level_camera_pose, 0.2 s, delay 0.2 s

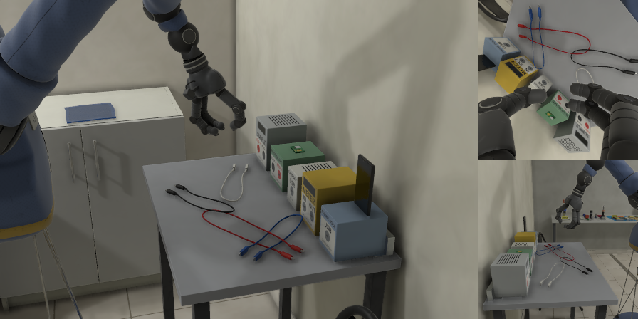R -34 547 1412, 40 92 -3, -76 34 55, 36, tips 0 -30 159, 15 28 160, -15 28 160. Camera 778, 0 41 91, 100 0 0
R492637603540592497424534555036t500500500i500500500m500500500

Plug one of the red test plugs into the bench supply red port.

R491646607533594510433516573037
